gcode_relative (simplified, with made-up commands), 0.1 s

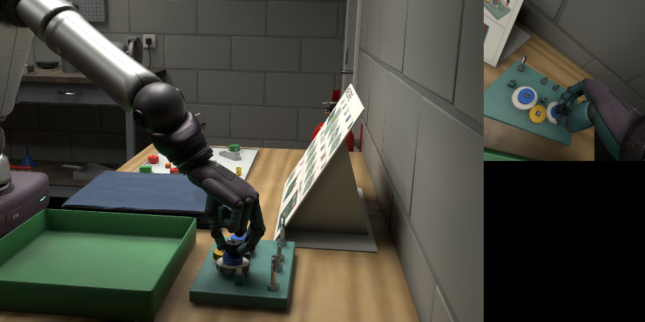R 627 -252 73, -1 1 -100, 99 -11 -1, 18, tips 14 31 124, 24 63 126, 6 64 125, -10 40 59, -21 39 54. Base. Camera 735 -1097 412, -11 97 -24, 99 12 2

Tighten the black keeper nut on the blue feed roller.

G91 G1 X0.3 Y-0.7 Z-0.2 A0.0 B0.0 C-9.0 S2.9
M100 (little) -0.4 0.2 -1.3
